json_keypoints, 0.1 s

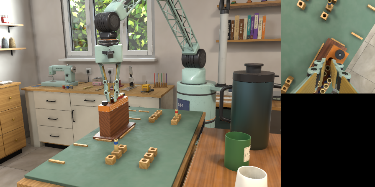R 839 257 207, -3 -3 -100, 84 -54 -1, 16. Base. Camera 1356 1271 453, -54 -81 -20, -83 56 -3
{"arm": {"points": [842.6, 260.3, 326.7, 824.1, 266.6, 207.0, 854.4, 247.4, 206.7]}, "base": [0.0, 0.0, 0.000]}

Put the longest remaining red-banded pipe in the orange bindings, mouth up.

{"arm": {"points": [842.2, 260.6, 326.0, 818.3, 270.5, 206.3, 859.9, 244.1, 205.9]}, "base": [-0.1, 0.2, 0.000]}
